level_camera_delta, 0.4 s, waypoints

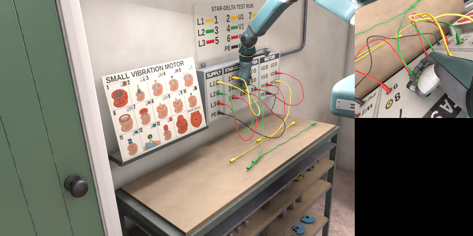R 318 352 1422, 27 72 64, -55 66 -52, 1, tips 19 37 106, 18 60 109, 6 45 62. Camera 1472, -3 33 94, 100 9 0

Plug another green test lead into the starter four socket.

R500500500500500500513t499490500i499508499m500498508
